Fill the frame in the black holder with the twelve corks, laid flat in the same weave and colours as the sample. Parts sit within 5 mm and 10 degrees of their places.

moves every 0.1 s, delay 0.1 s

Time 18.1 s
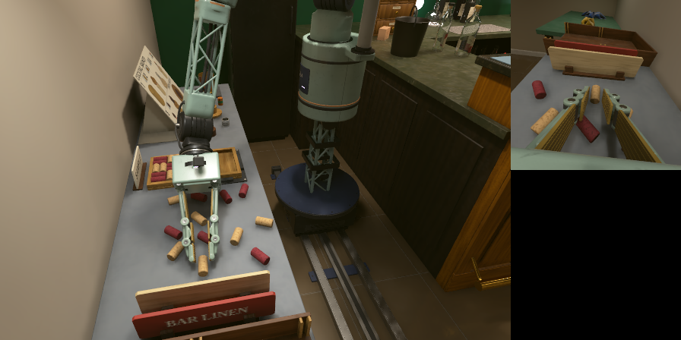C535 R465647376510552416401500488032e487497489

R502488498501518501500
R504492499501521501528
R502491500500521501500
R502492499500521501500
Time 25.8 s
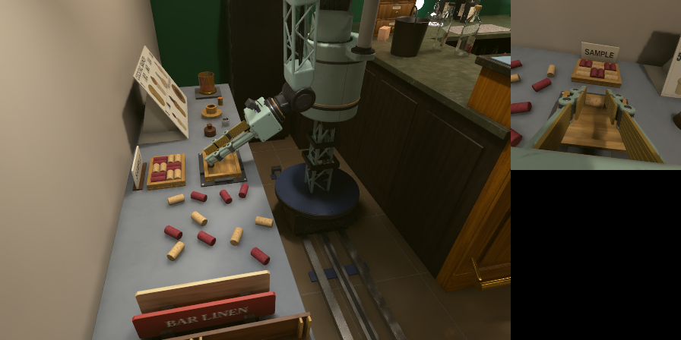C535 R462642473417554485482500598045e527478475

R500501500500500500508
hold
R500500500
hold
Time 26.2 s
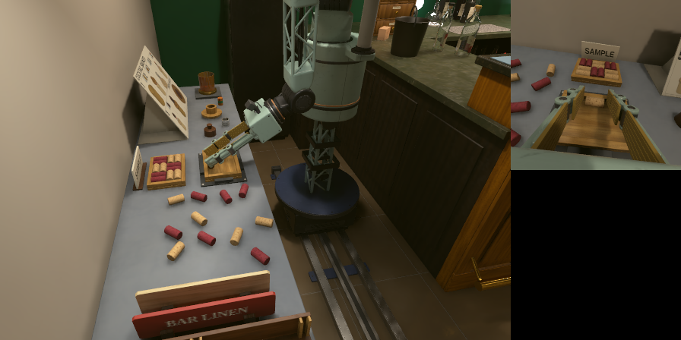C535 R461642473417554485482500598055e527479475

hold
hold
hold
hold
R500491500500499500500
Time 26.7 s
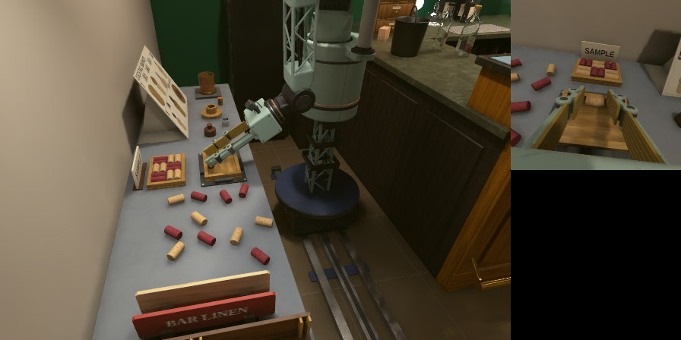C535 R462642473417554485482500598053e527479475

R501481497500498500507
R506478484500496500500
R512481469500494499500
R517487456501492499500
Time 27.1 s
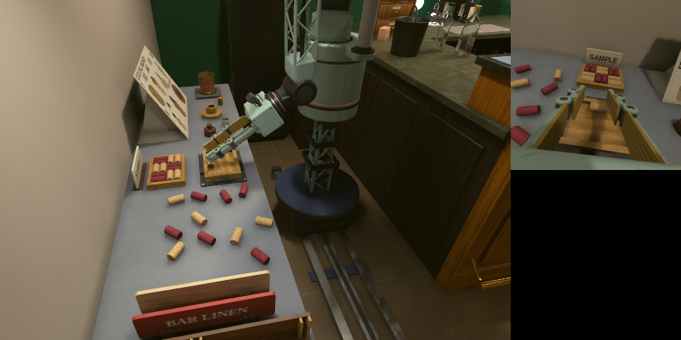C535 R464634466419555480476500597060e531470478

R520493449500490500500
R520499446500488500500
R519502449500488499500
R516505458499490499500
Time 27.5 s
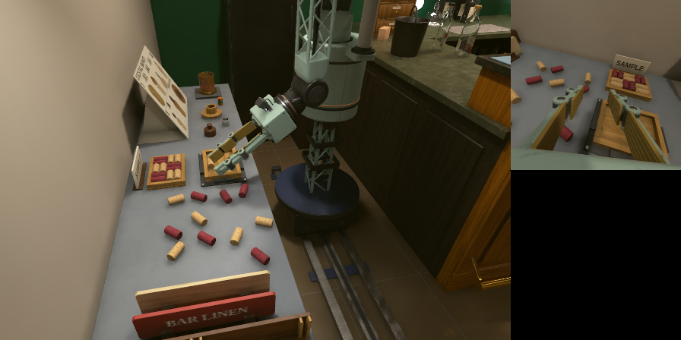C535 R473633444423555469462499593060e540468476

R513509466499492499500
R508511477499494499500
R504511488499495499500
R502508495
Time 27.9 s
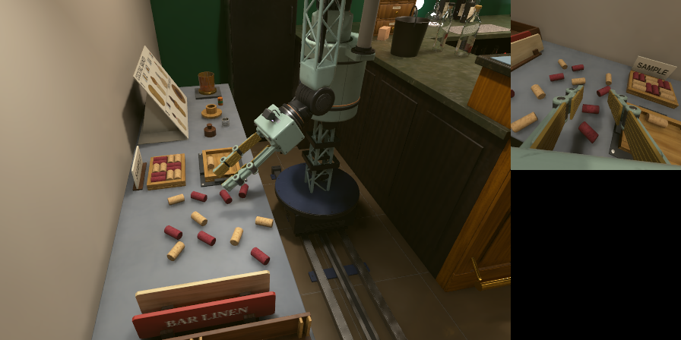C535 R477636434425556464456499590060e542471473

hold
hold
hold
R499510500
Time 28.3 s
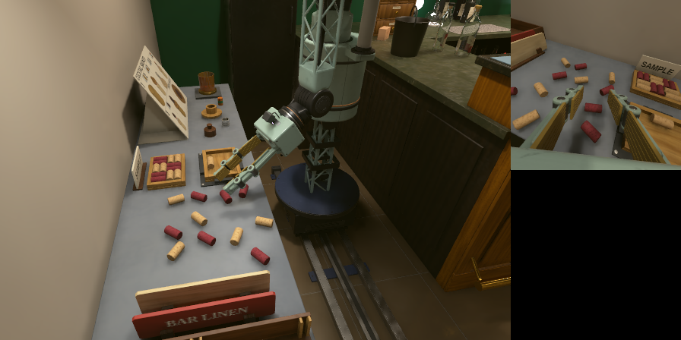C535 R477638433426556462454500589060e541473473

R499519500
R499520500500499500500
R500513500
R501507500
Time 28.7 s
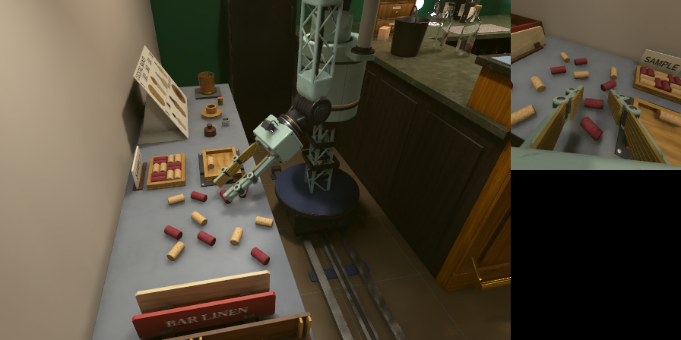C535 R477644433426556461453500588060e540479471

hold
hold
R500499500500500500479
hold
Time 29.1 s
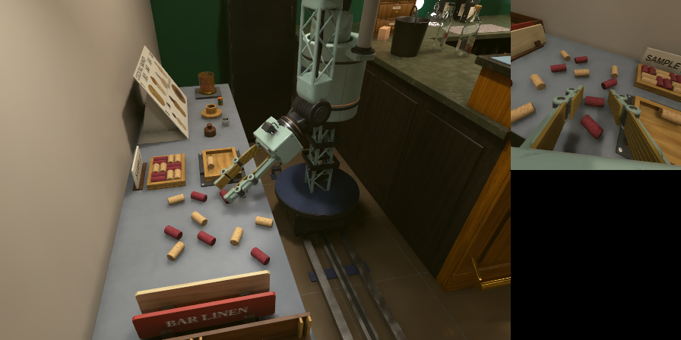C535 R477646433427556461453500588058e540481470

hold
hold
hold
R500500500500500500493
R500500500500500500504
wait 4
R499490501500496500500
R498480502500490500500
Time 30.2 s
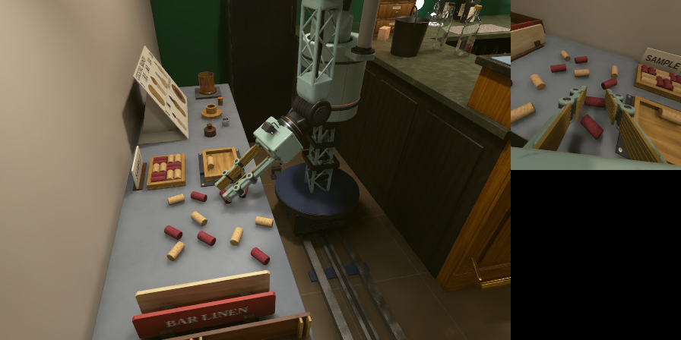C535 R477645433427556461453500588045e539479471

R497475506500483499500
R496478509500478499500
R494482514499476499500
R493485517499475499500
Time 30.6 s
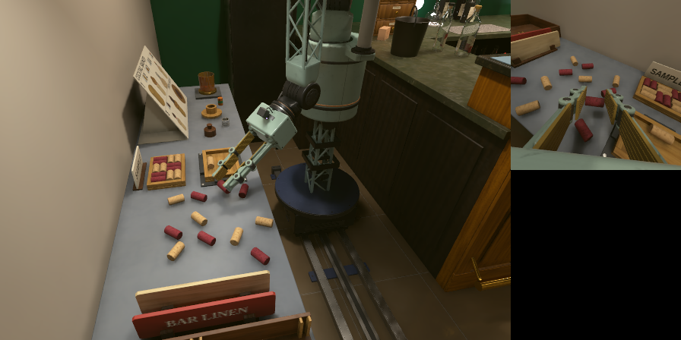C535 R475635436438556445433498574045e524469481

R492490518499475499500
R492494519498476498500
R492496519498477498500
R492498519499476498500
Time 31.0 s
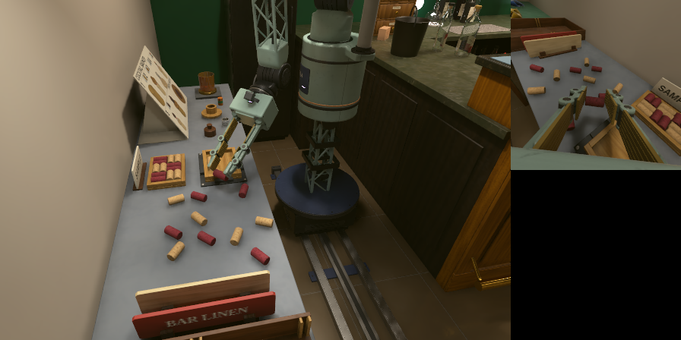C535 R472631444459556428413498549045e498466496

R492500520499476498500
R491501521499475497500
R491501522499475497500
R491503524500475498500
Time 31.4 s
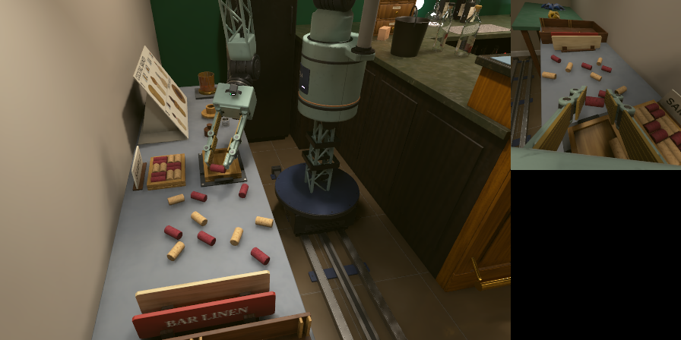C535 R469631452484556419402498519045e474466517

R491506523500476498500
R492509519500479498500
R493511513500483499500
R497508507500490500500
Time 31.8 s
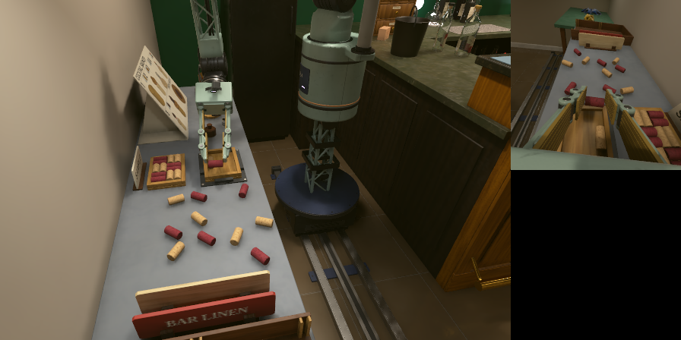C535 R465634460510556418401500487045e459469533

R499504503
hold
R500500500501501500500
hold
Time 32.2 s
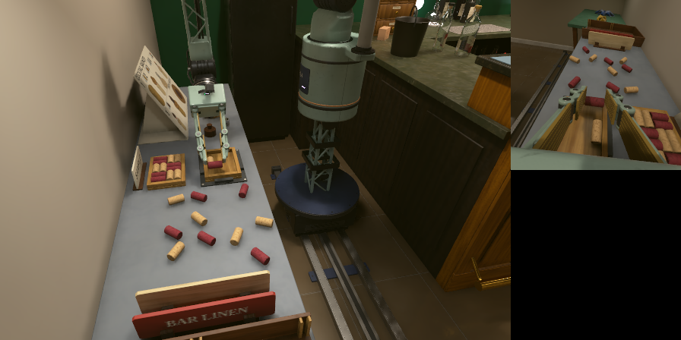C535 R465635461515556418402500481045e457470534

hold
R500506500
R500511501
R499513501
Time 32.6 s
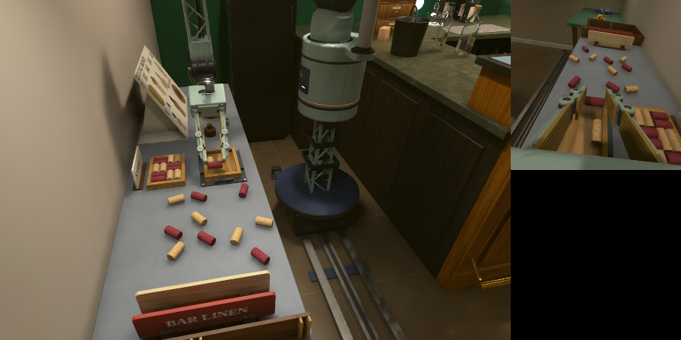C535 R465637461515556419402500482045e457472533

R499510501
R499508500
R499507499
R500505499
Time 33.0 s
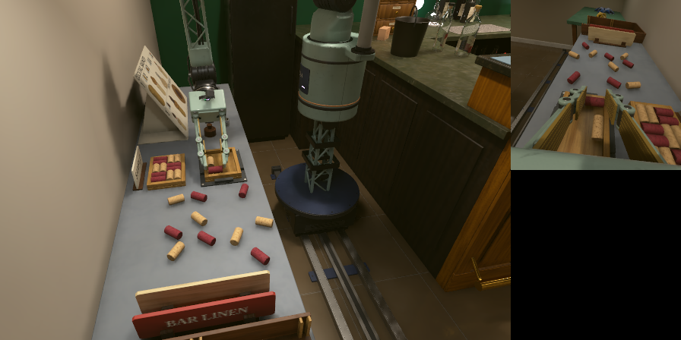C535 R464641461515556418402500482045e455476533

R500503499500500500510
R500501500500500500508
hold
hold
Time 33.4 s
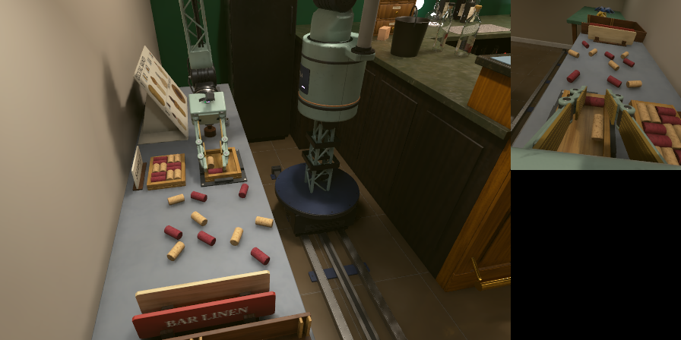C535 R464642461515556418402500482050e455477532

hold
hold
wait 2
R500490499500501500500
R500481496500502500507
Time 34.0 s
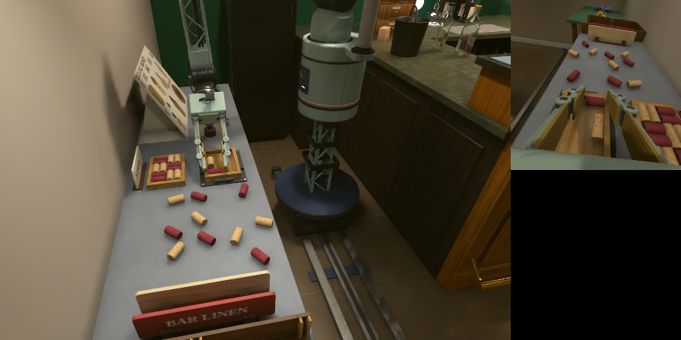C535 R464641461515556418402500483053e456476533

R501478482500506500500
R501482466500511500500
R502488451499515500500
R502494444499518501500
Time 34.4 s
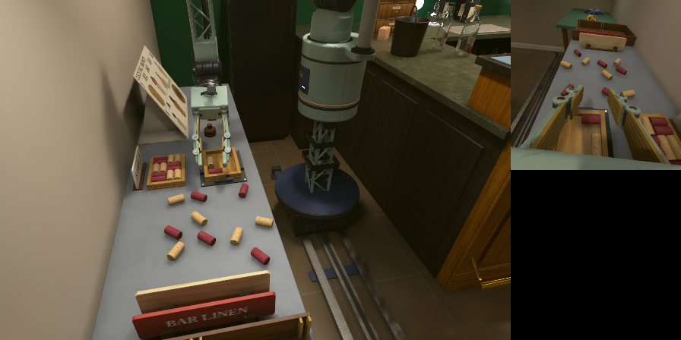C535 R465633451506556417400501493060e463469528

R502500442499520501500
R503500443499521502500
R503500445499521502500
R503501445499521502500
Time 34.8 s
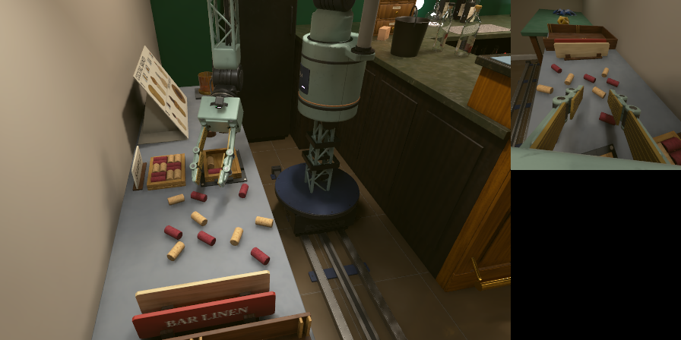C535 R465633423481555418403501523060e488469501

R502501445500521502500
R503502447500520502500
R504504453500518502500
R503507462500514502500
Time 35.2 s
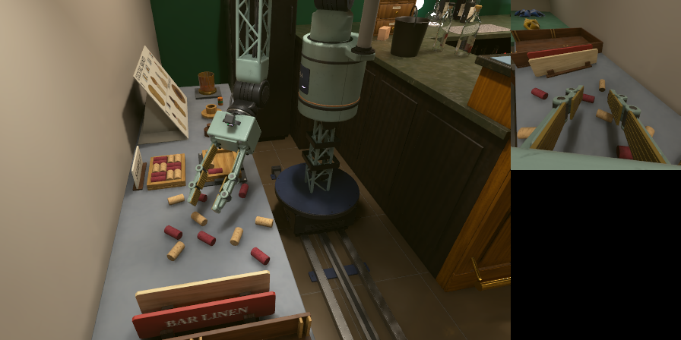C535 R466633403463554424410502545060e505471489

R502510474500510502500
R502512485500508502500
R501508493
hold
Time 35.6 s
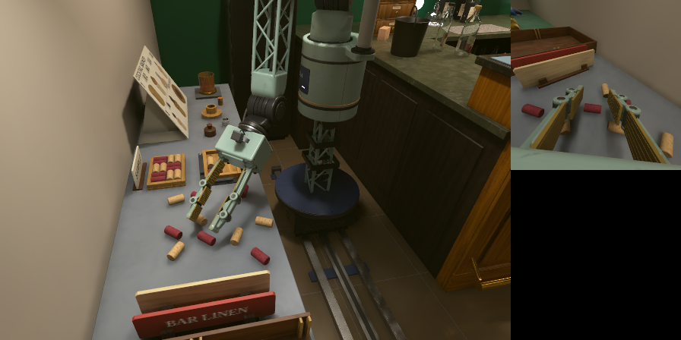C535 R467638393453553430417500556060e519478479

hold
hold
R501511499
R501520499
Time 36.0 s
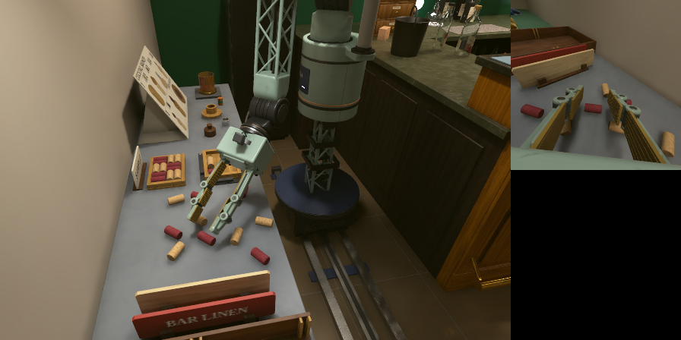C535 R467639393452553430417500556060e519480478

R500521499
R500514500
hold
R500502500
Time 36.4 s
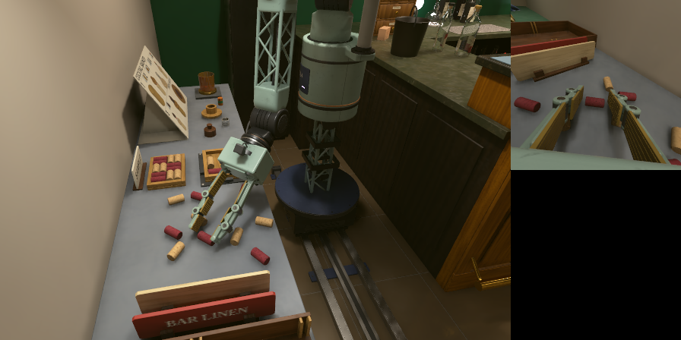C535 R467646392452553430418500557060e518486476

hold
R500500500500499500479
hold
R500500500500500500500
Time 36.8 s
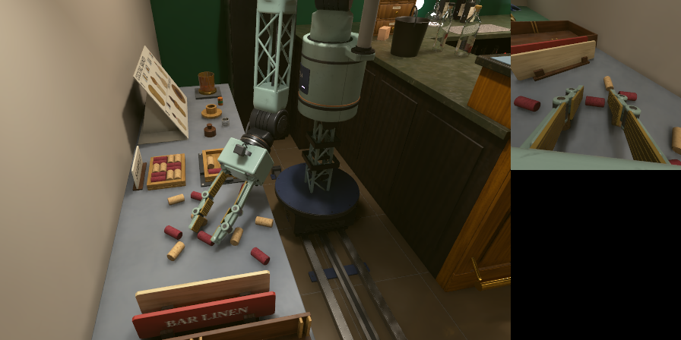C535 R467646393452553430417500556056e518486476

hold
hold
hold
R500500500500500500493
R500500500500500500504
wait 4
R500490501500499500500
R500479504500497500500
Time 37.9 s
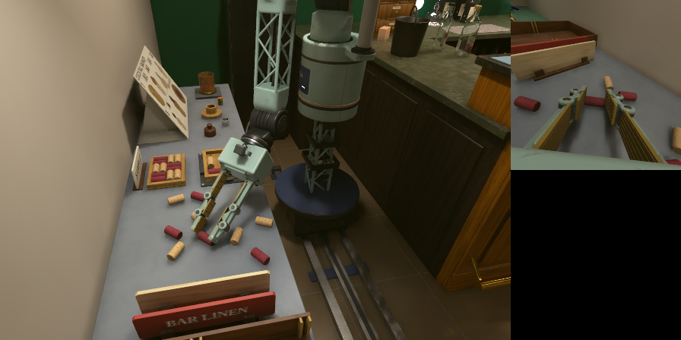C535 R467646392452553430417500556045e518485476

R499469515501493499500
R498467528501489499500
R497475544500484499500
R497486555500482499500
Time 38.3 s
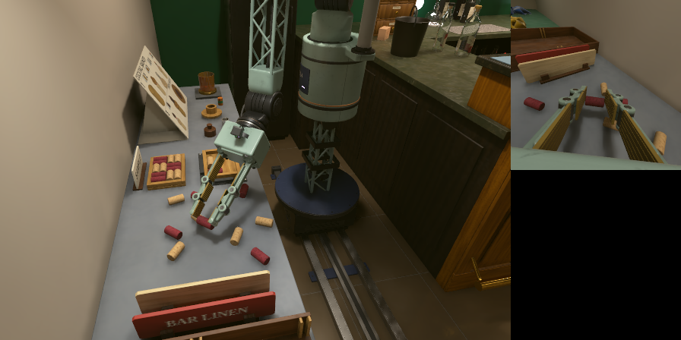C535 R467632401460553426412498547045e509470487

R496495559499480498500
R498500560499480498500
R497501560499480498500
R498501560500479498500
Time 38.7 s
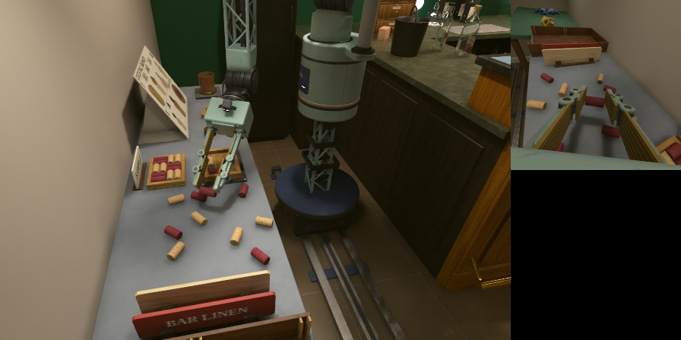C535 R465630427479554418403498523045e485467505

R497501561500479497500
R497502562500479497500
R497505559500481498500
R498508553501484498500
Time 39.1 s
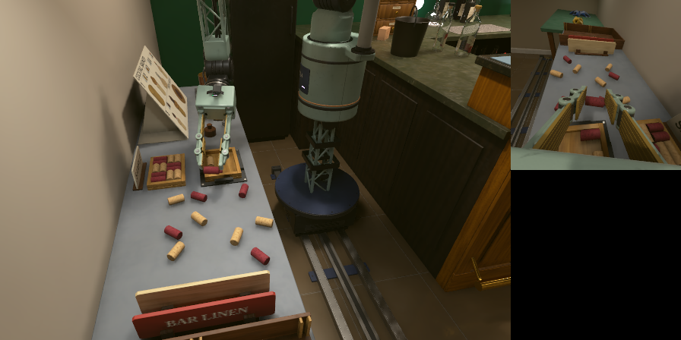C535 R464630450499554416400498500045e468466523

R499514537501488498500
R499519522501492499500
R499520509
R499516503
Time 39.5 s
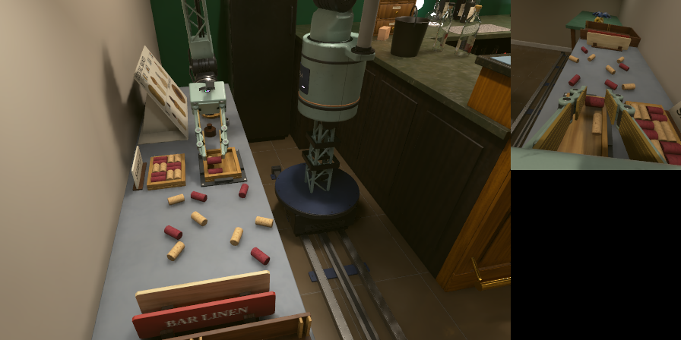C535 R464636466514554417402499482045e454472538

R499513500501500500500
R498511499
R499507500
R500503501500500500510
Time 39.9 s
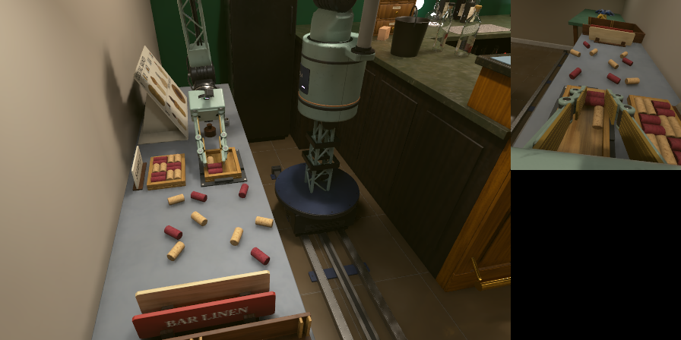C535 R463642467516555418402500481045e451478537

R500502500500500500508
R500501500
hold
hold
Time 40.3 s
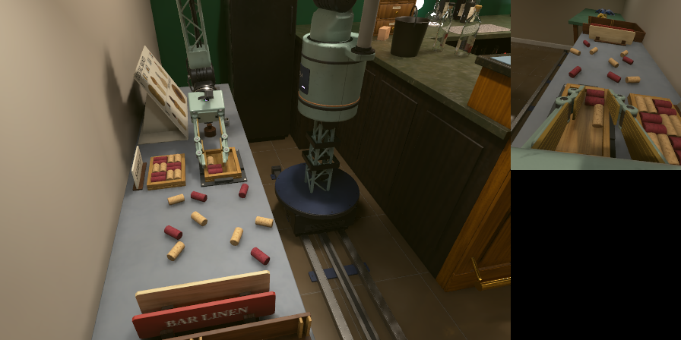C535 R463643467516555418402500481053e451479537

hold
R500490499500501500500
R499480496500503500507
R495477482500506500500
